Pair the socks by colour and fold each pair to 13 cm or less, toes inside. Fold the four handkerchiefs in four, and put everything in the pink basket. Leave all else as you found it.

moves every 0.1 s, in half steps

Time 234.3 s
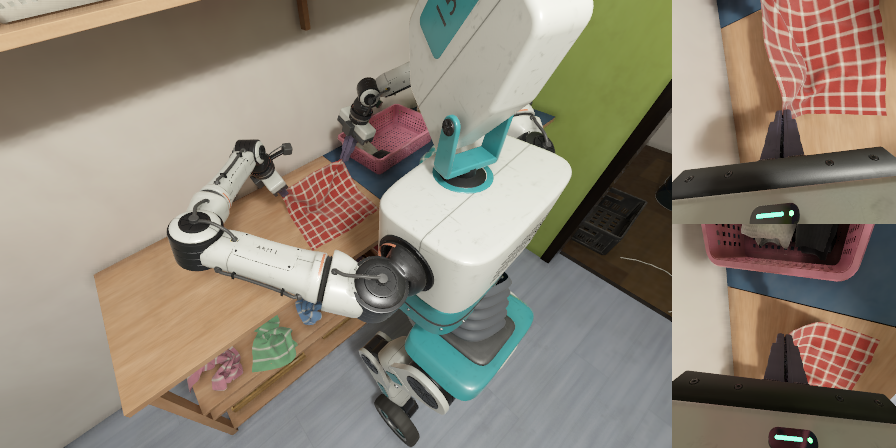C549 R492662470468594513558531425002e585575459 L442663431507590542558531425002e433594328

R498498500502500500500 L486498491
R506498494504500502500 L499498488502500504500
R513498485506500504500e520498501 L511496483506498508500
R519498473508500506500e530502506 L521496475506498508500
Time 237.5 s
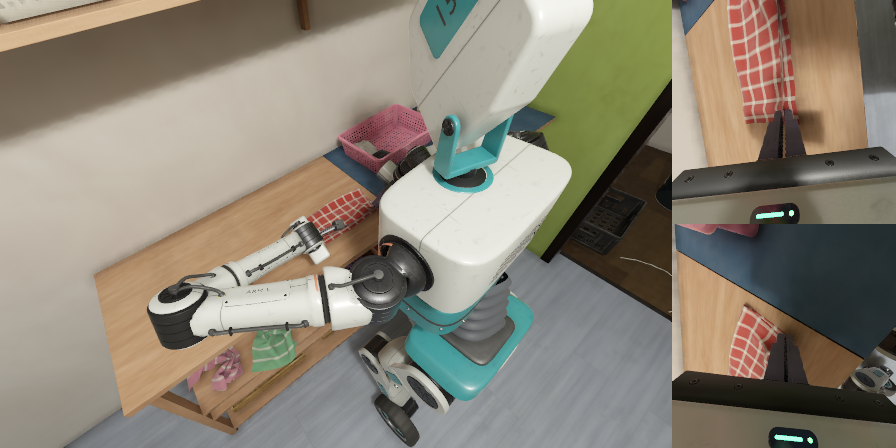C549 R518688437459587526569549446008e608643460 L465687397491582557552553433012e430607301

R500496500500500500500 L500498498
L500496500
R500498500
R500498498500500500509 L500498500
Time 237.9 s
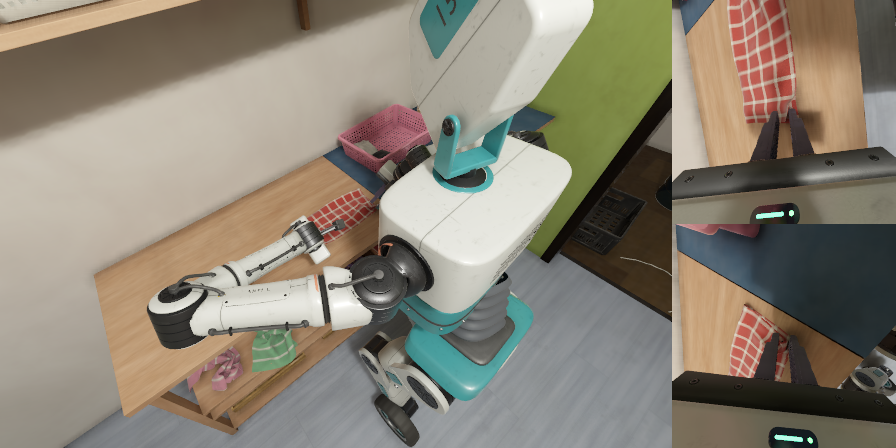C549 R518687437458587526568549446019e607643460 L465687396490582557552553433018e430606301

R506490496500494496500 L502492492
R514482493500490492500 L505484484
R517476491500488492500 L505476480
R514470493500488492506 L499470480500500498504
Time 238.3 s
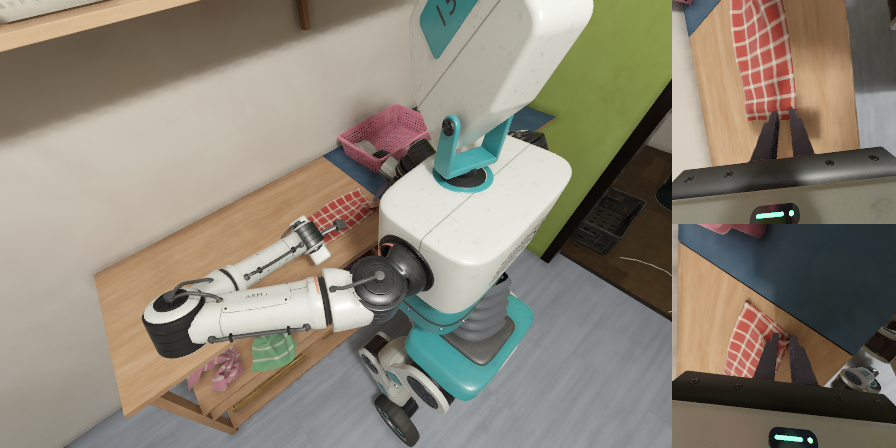C549 R521683435461589523575546451024e607641461 L466683393490582557552553433018e430605298

R510468497499484488500 L493468482494500494500
R502468498497480484503 L487466485489500489506
R498470502497478482500 L481466487487502489500e509468474
R496468500497478482504 L477464485487502487508e511472475
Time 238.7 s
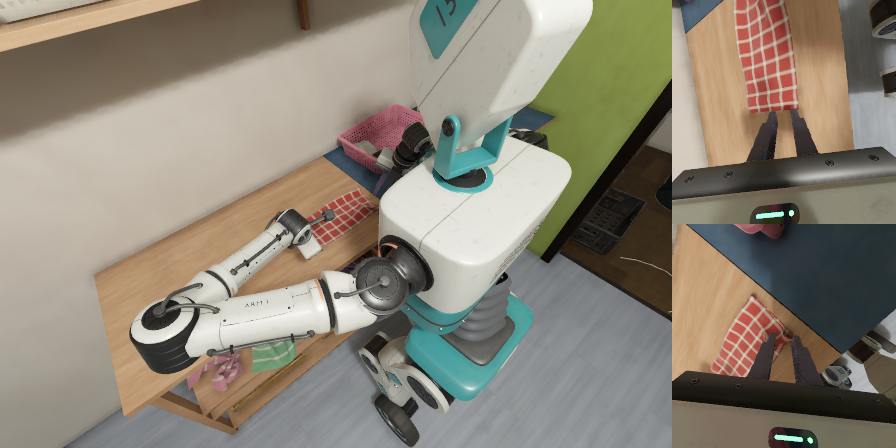C549 R521676435469594516586535463032e603635463 L463675390497586551555544429026e432600291

R494466500497478482500 L475462483487500487500
R492464502497478482504e463466512 L473460481487500487500
R490464503495480482500e463456512 L469460478487500487500
R486462503495478482504e459450510 L465458476487500487504
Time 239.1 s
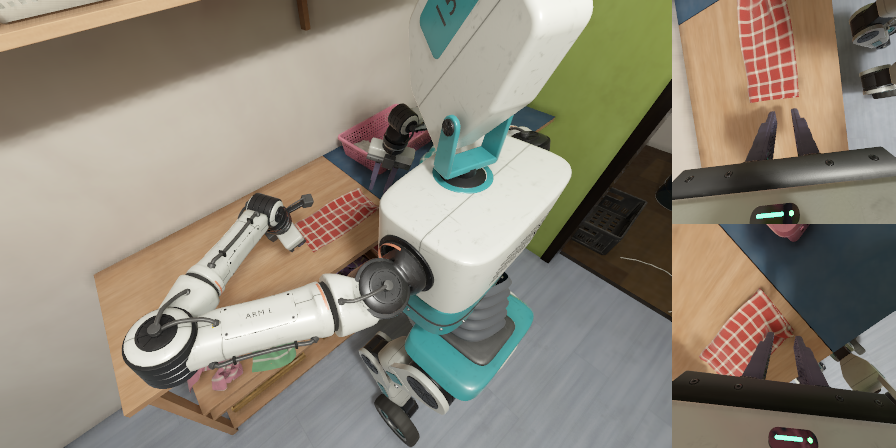C549 R519668435480598509595521477040e595628466 L456666385505591542559531425030e435597285

R482460505497478484500e462446508 L461454476485500487500
R480462507497480486500e462446504 L461456478487502487500
R488476505499488490500e478466503 L477472487492502492500
hold
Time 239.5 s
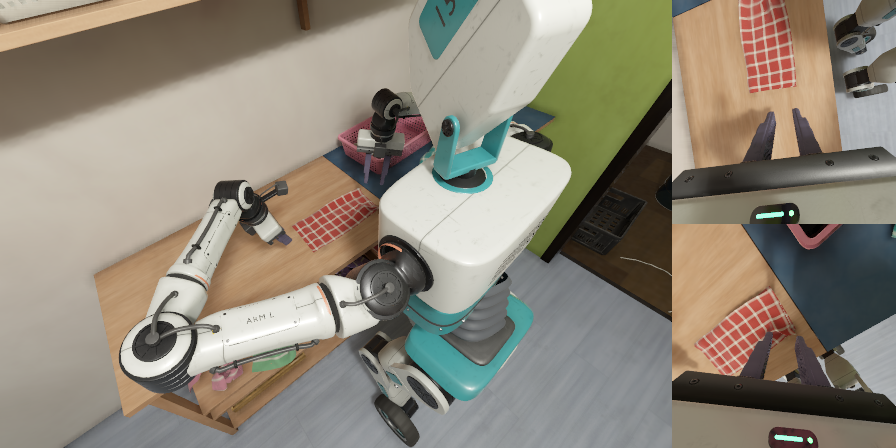C549 R516661436489599505599512488040e587617467 L449659381513593535560521423030e436596283

L500500500
hold
R496502500500498500507
R480508493498488498500e480490497 L496496496498500498500
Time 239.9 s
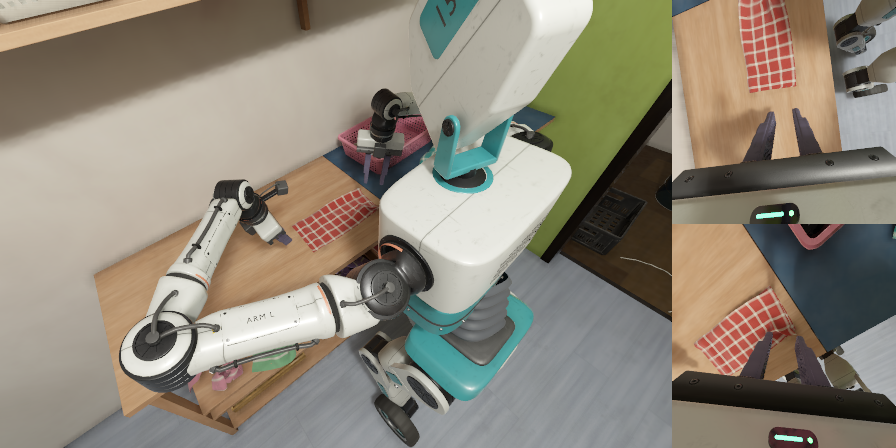C549 R515662436489599505599512490040e587617467 L450659381513593535560520423030e436596283

R463516488498478494514e464482496 L494492494498500496500
R455520486498474494500e454492492 L490492493498500494500
R455522486496474494508e451504487 L488494491498500494500
R457526486496474494500e451510485 L487494489498500494500
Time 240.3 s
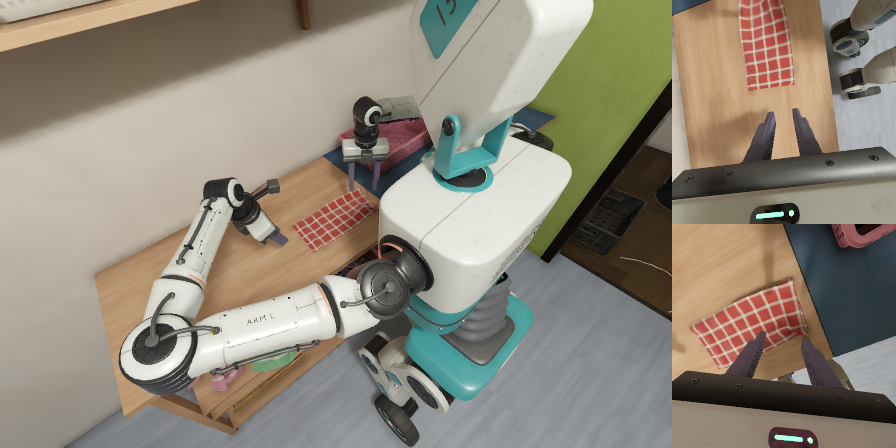C549 R506666433494600501599506509062e577616465 L447657379517593533561517422030e436596282

R457528486498474494506e455508486 L485494489498500494500
R457530486498472494500 L483494489498502494500
R457532488496472494507 L483494487498502494500
R457534488496474496500 L483498485498500494500
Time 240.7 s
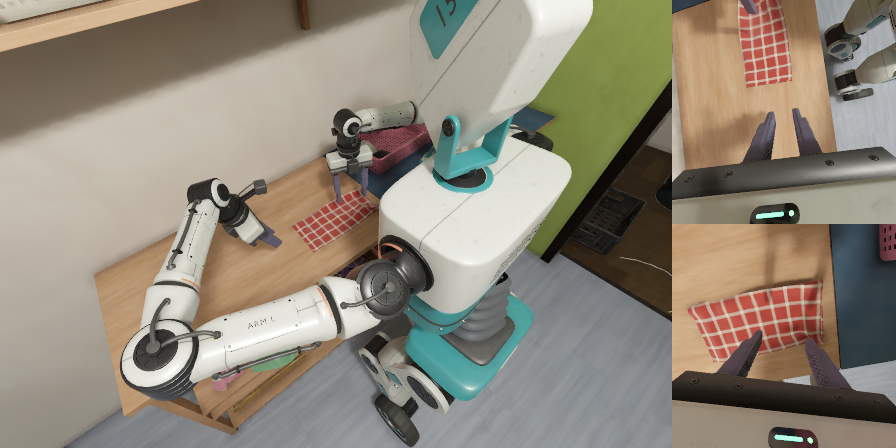C549 R496673430500600497595501530075e566618461 L444656377522592532561513422030e436597281

R457534486498474496508 L481498485496500494500
R455540486502472498500 L475498481495500490500
R453546485504470502507 L471500476495500486500
R459544488504468504500 L473500479495500484500
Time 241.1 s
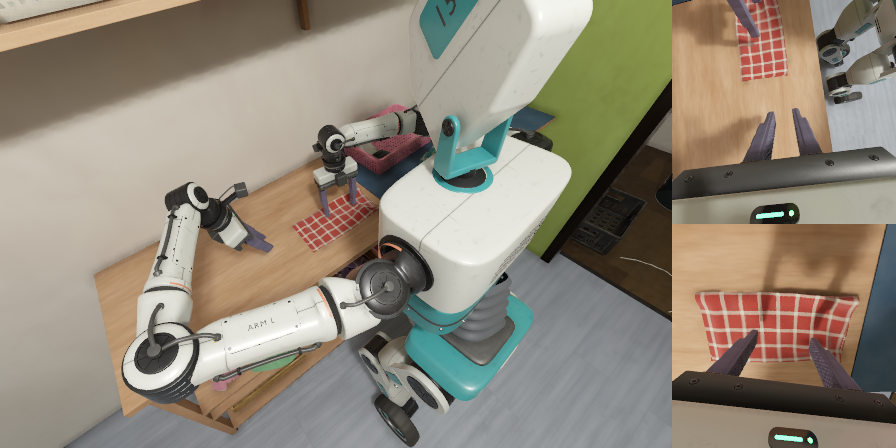C549 R486682427501600499586500551090e556621455 L438655372530591529562505421030e436598280

R468542490504470504500 L479498483495500486500
R482536495502482502500 L488500491
R494528498
R500520500 L500500500500500500500
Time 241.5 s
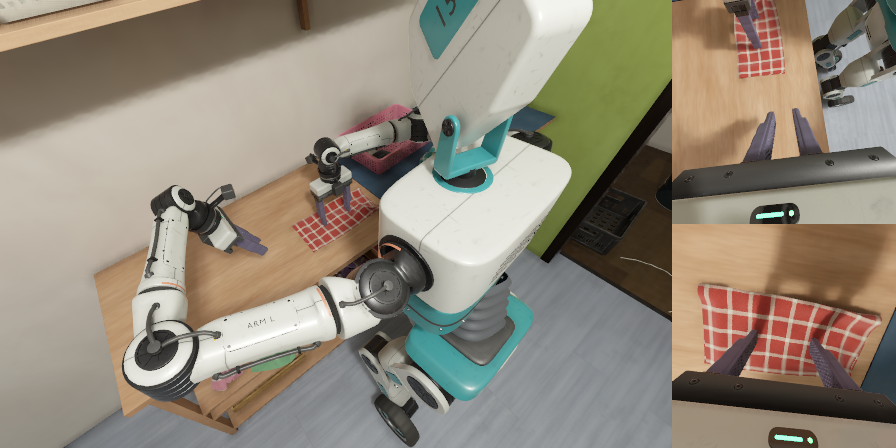C549 R483689426501600500580500560090e553624453 L436655371534590527562500421030e436598281

R502516500
R500510500
hold
hold
R500504500500500500490
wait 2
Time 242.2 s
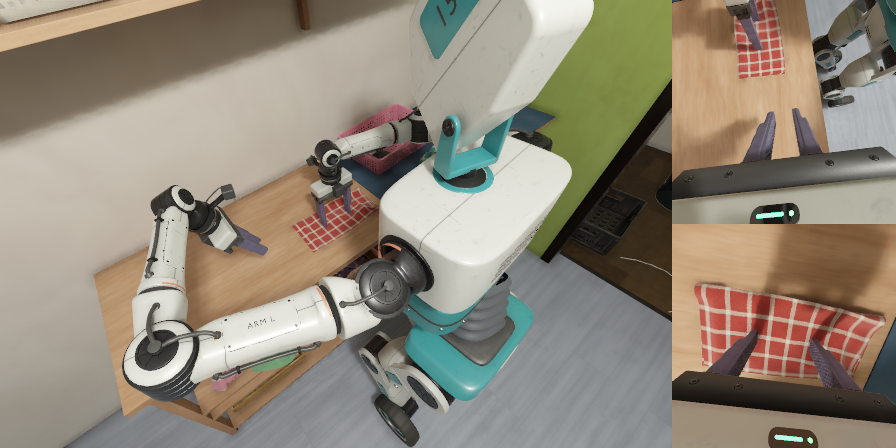C549 R483691426500600500580500560090e553625453 L436655371534590527562500421030e436598281

hold
hold
R502504502500500500497
hold
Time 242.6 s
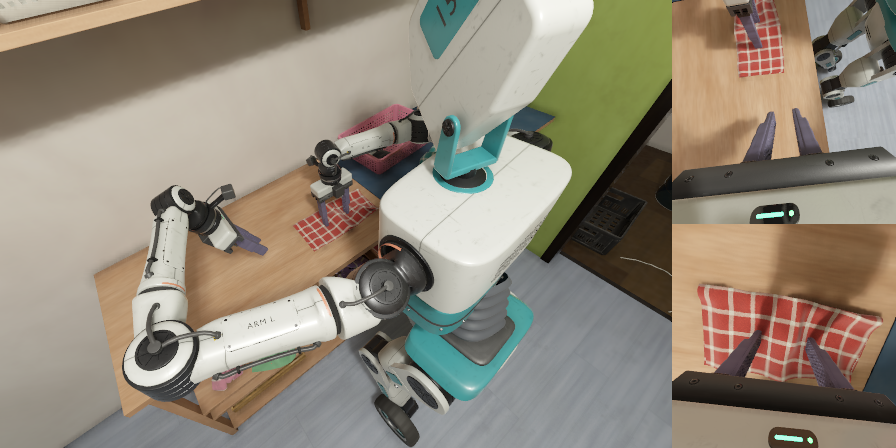C549 R483691426500600500580500560077e553625453 L436655371534590527562500421030e436598281

hold
R500504500500500500490
hold
hold
hold
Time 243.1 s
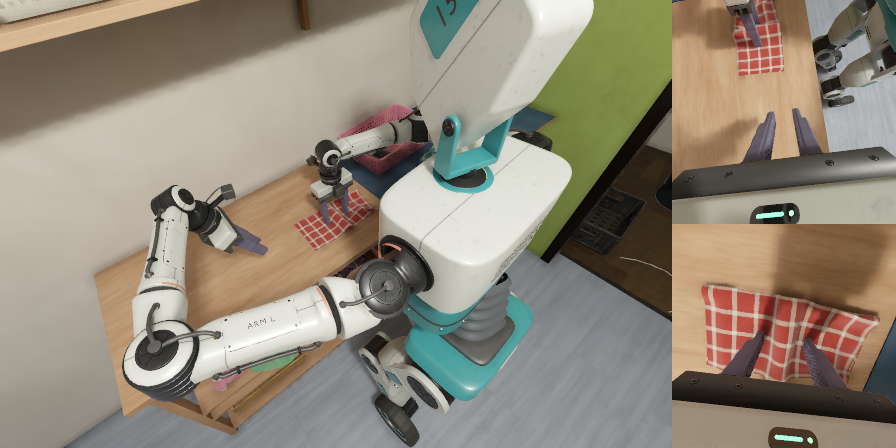C549 R483691426500600500580500560067e553625453 L436655371534590527562500421030e436598281

R502504500500500500490
hold
R500504500500502500497
R500504500500502500490
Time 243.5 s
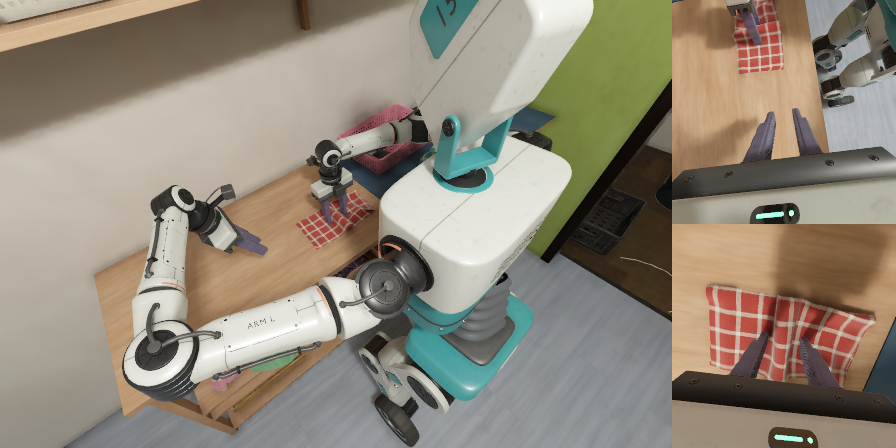C549 R483691426500600500580500560055e553625453 L436655371534590527562500421030e436598281

hold
R502504502500500500497
hold
hold
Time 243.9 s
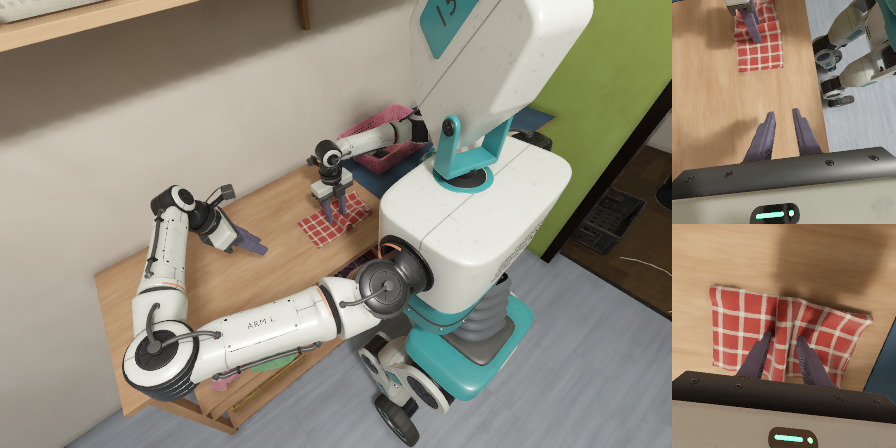C549 R483691426500600500580500560045e553625453 L436655371534590527562500421030e436598281

R500504500500500498490
hold
hold
hold
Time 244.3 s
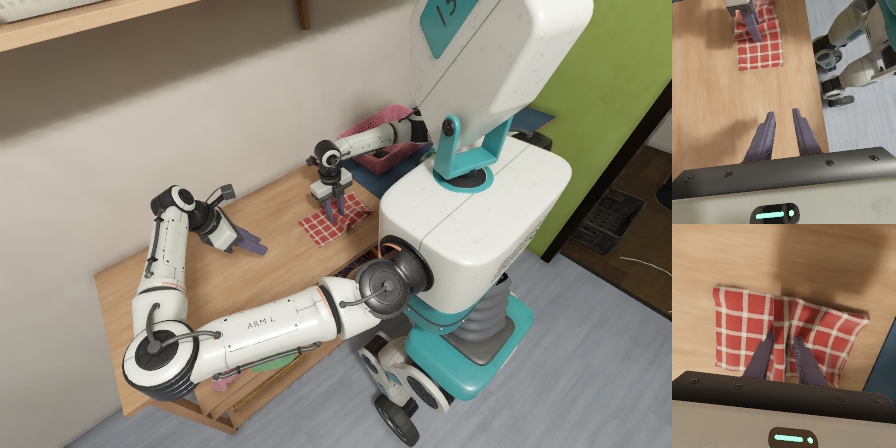C549 R483691426500600500580500560035e553624452 L436655371534590527562500421030e436598281

R502504502500500500490
hold
R502504500500500500497
hold
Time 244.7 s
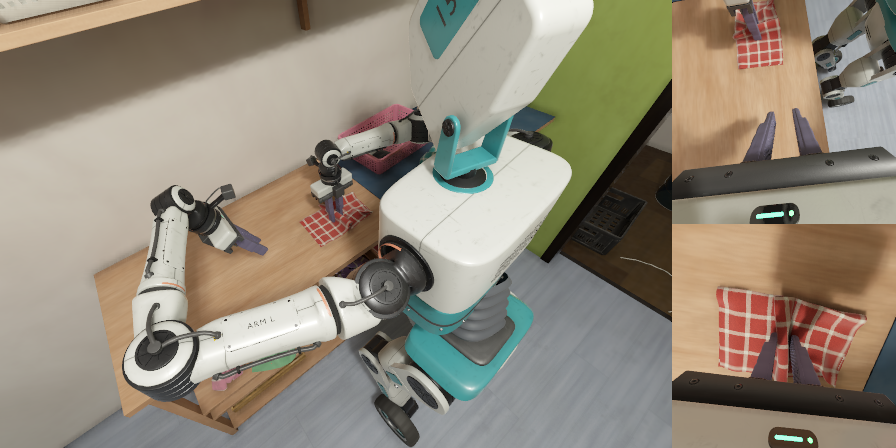C549 R483691426500600500580500560023e553625453 L436655371534590527562500421030e436598281

hold
R502504502500502500490
hold
R502504502500500498500
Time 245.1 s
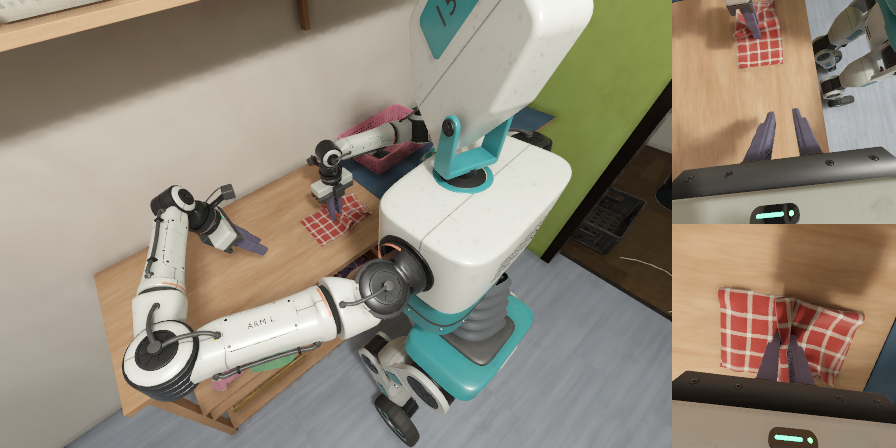C549 R483691426499600500580500560014e553625453 L436655371534590527562500421030e436598281

hold
hold
hold
R502504502500500500493
R502504502500500500493
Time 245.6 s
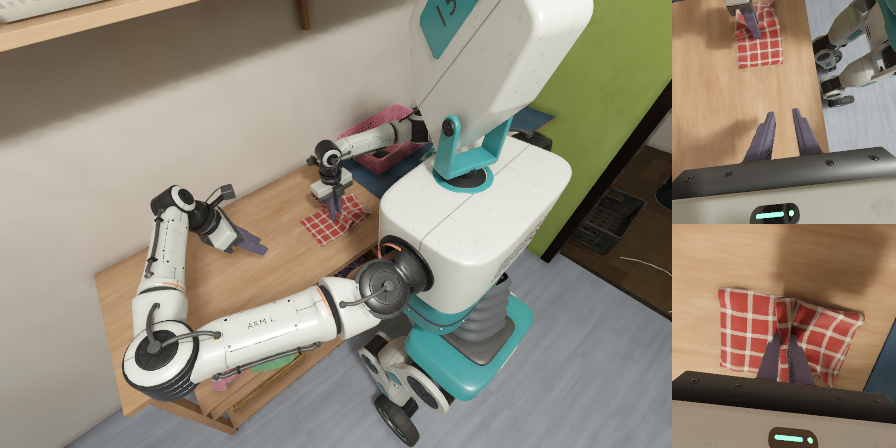C549 R483691426500600500580500560014e553625453 L436655371534590527562500421030e436598281

R502504502500500500493
hold
R502504500500502498494
R502504500500502498494
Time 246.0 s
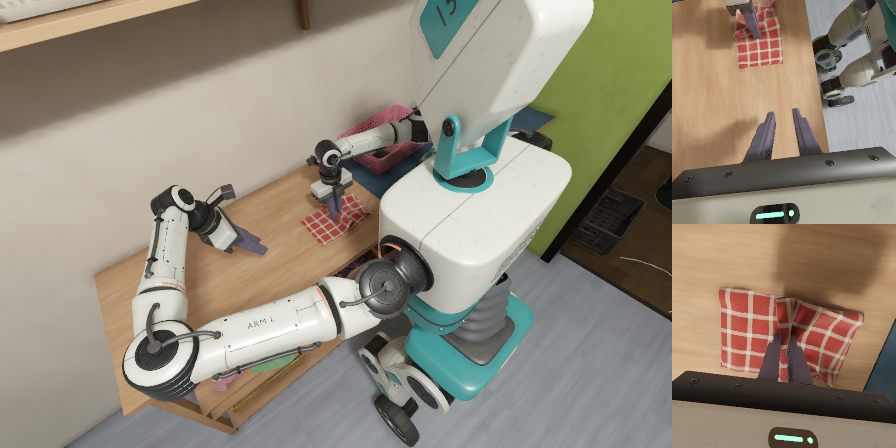C549 R483691426500600500580500560012e553625453 L436655371534590527562500421030e436598281

R502504502500500500494
hold
hold
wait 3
R502496502
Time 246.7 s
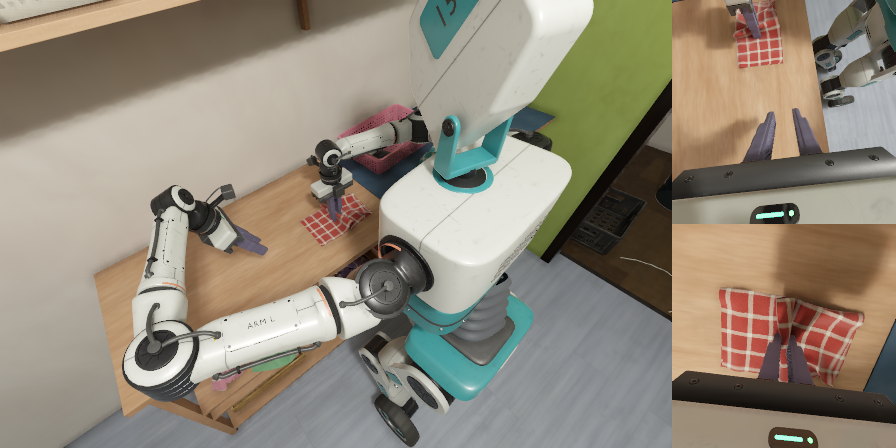C549 R483691426500600500580500560011e553625453 L436655371534590527562500421030e436598281

R502486502
R502474500
R502470500
R500468500
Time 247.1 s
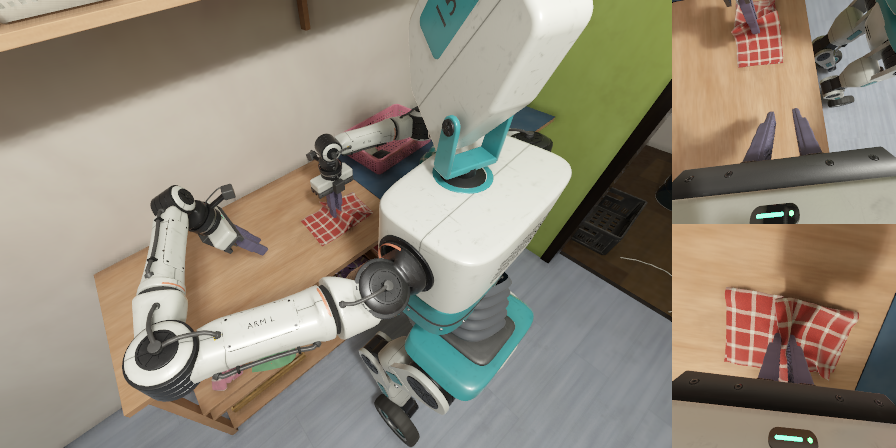C549 R483685426500600500580500560011e554622453 L436655371535590527562500421030e436598281

R500464502
R502458502
R506454504
R506450508
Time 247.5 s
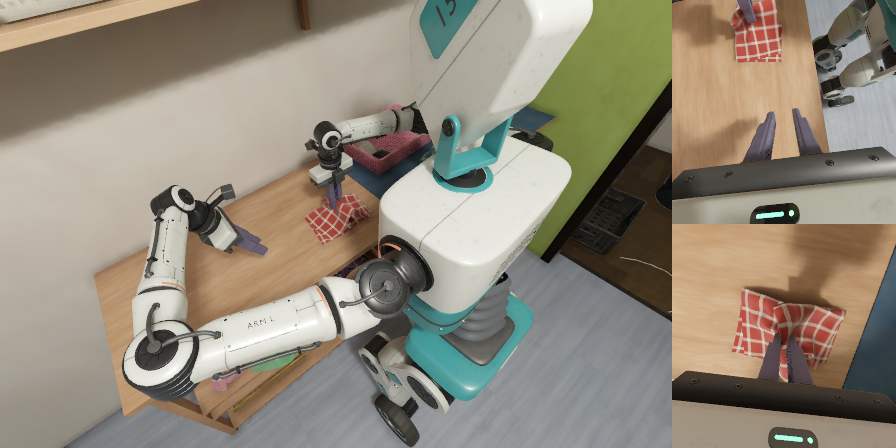C549 R484676427499600500580500560011e554618454 L436655371535590527562500421030e436598281

R506446508
R507438512
R509432513500500498500e504456506
R511428515e508442504
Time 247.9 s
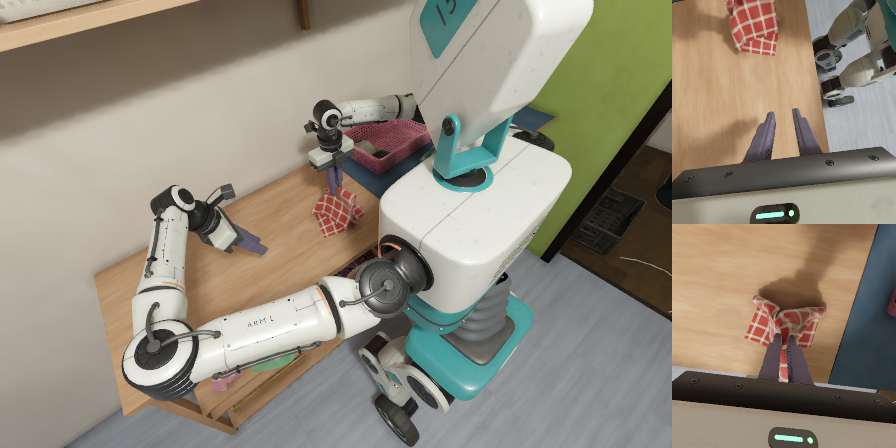C549 R486664429500600500580500560011e555610455 L436655371535590527562500421030e436598281

R511430515e514436505
R506458508
R502486504
R500500500
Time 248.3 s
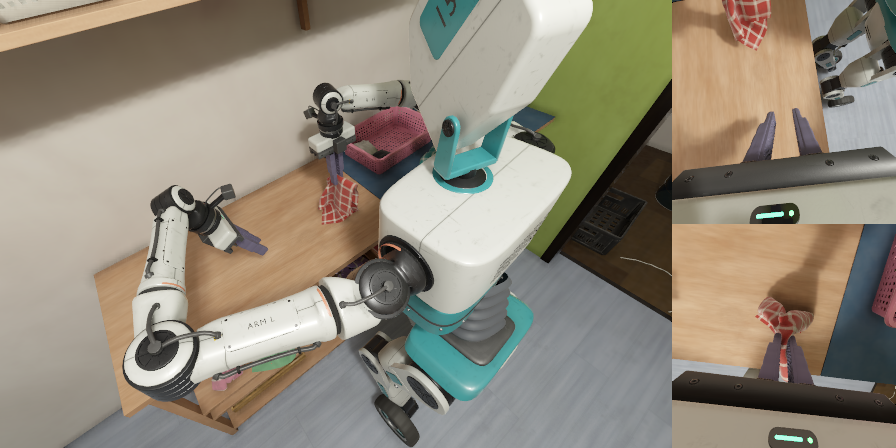C549 R487654431500600500580500560011e556602456 L436655371535590527562500421030e436599281

hold
hold
hold
hold
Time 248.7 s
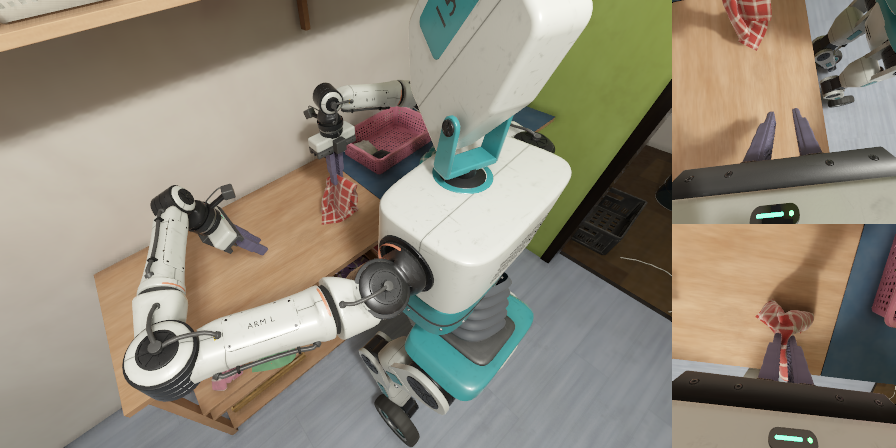C549 R487654431500600500580500560011e556602456 L436655371535590527562500421030e436599281

hold
hold
hold
hold
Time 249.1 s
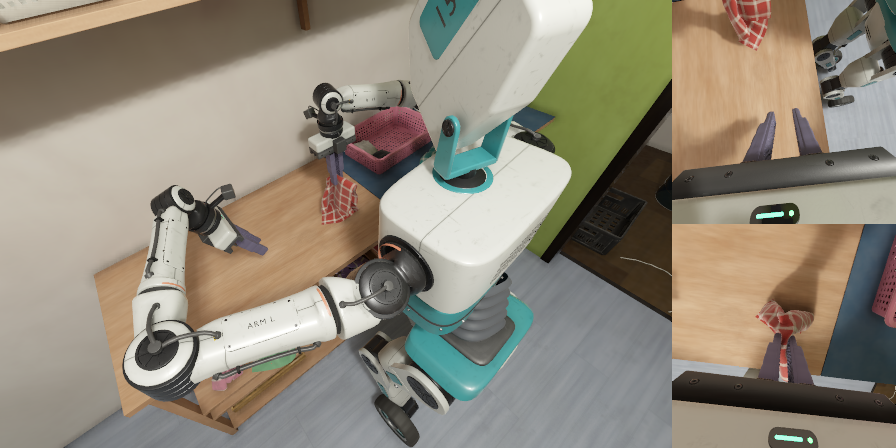C549 R487654431500600500580500560011e556602456 L436655371535590527562500421030e436599281

hold
hold
hold
hold
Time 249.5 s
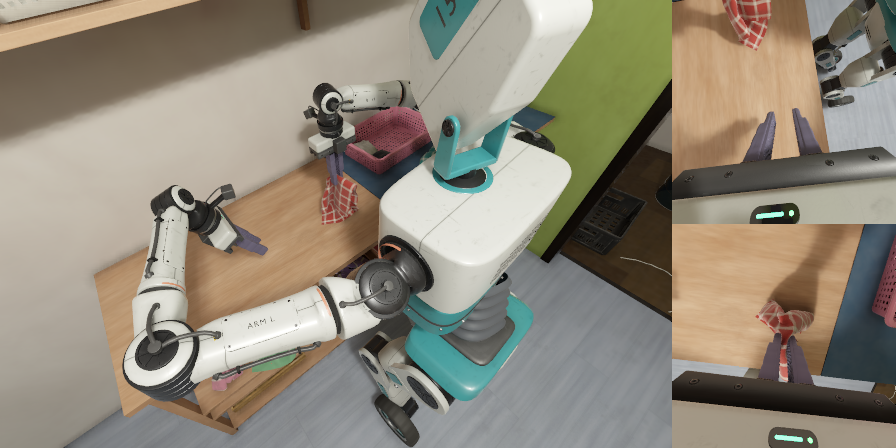C549 R487654431500600500580500560011e556602456 L436655371535590527562500421030e436599281

hold
hold
R498502504
R487506517504500502500
R474510533506500504500
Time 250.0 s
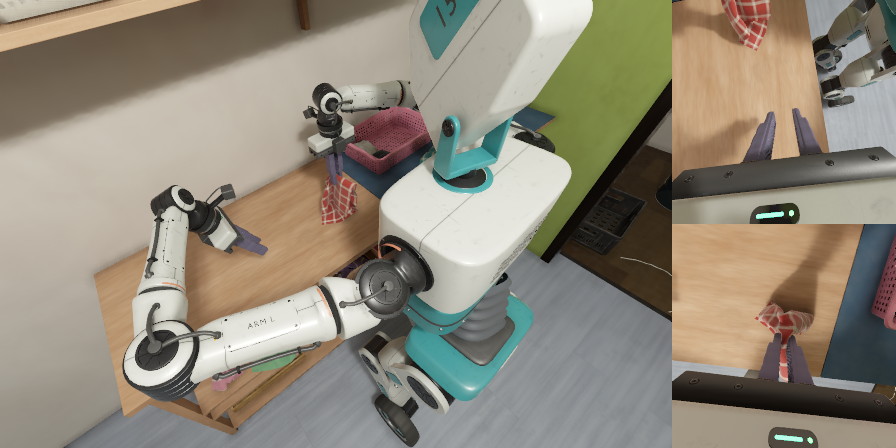C549 R486655433500600501580500560011e556602456 L436655371534590527562500421030e436599281

R470514538508500506500
R470518538508500506500
R470520538508500506500
R470522538508500506500
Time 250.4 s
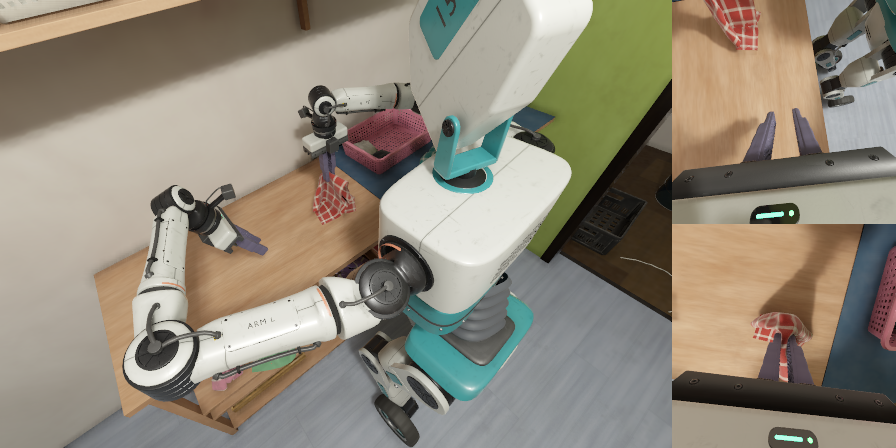C549 R479658441496600506580500560011e554603455 L436655371534590527562500421030e436599281

R470526538508500506500
R468530536508500506500
R466536534508500506500
R468538534508500504500
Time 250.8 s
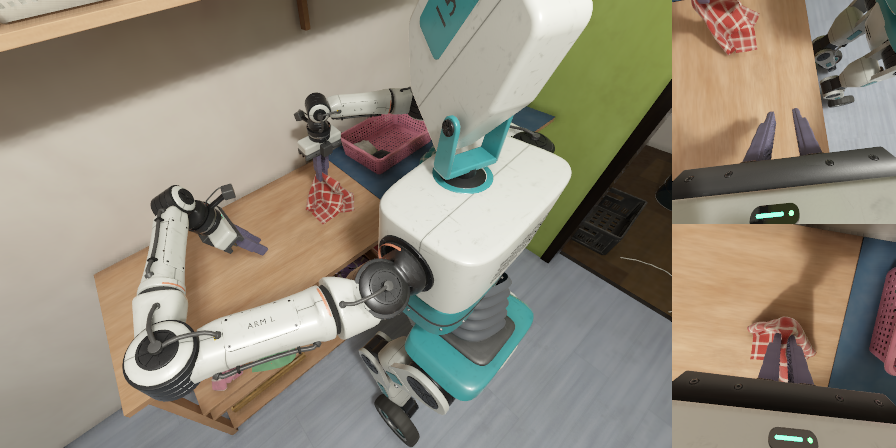C549 R472665449492599511580500560011e552606453 L436655371534590527562500421030e436599281

R470538534506500504500
R472540529506500506500
R475540527506500506500
R477536523506500504500
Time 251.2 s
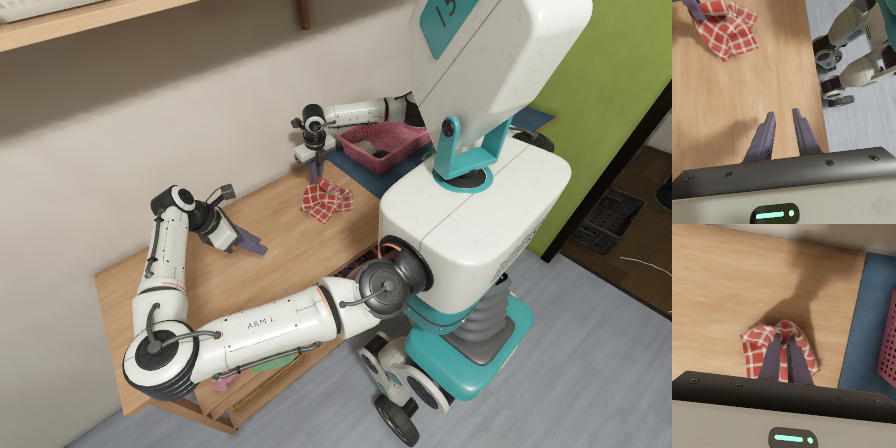C549 R466674456488598516580500560011e549610451 L436655371534590527562500421030e436599281

R477536519504500502500
R479536519504500502500
R483538517504500504500
R485534515504500504500
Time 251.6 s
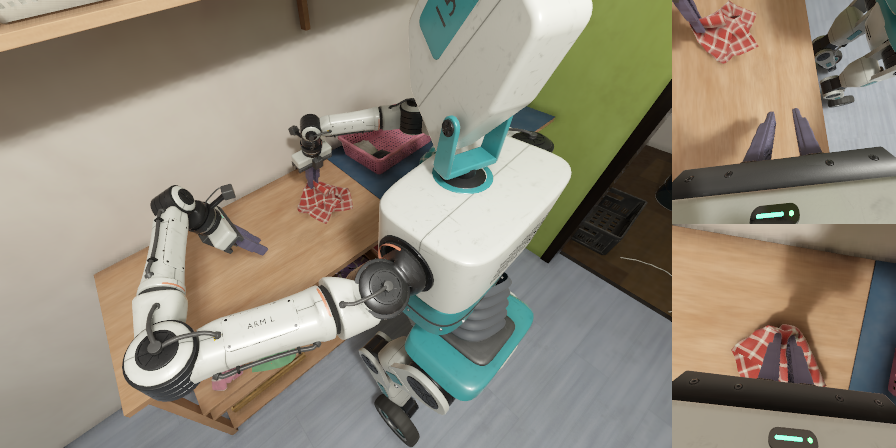C549 R462681460487598518580500560011e546614449 L436655371534590527562500421030e436599281

R491520510
hold
hold
hold
hold
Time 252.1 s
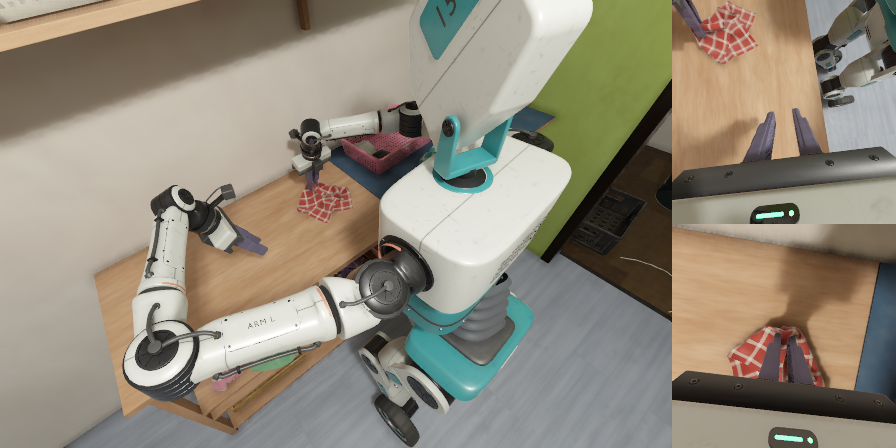C549 R461685461486597519580500560011e545615448 L436655371535590527562500421030e436599281

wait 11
R498500500500500500510
R498498500500500500524
hold
R500498500
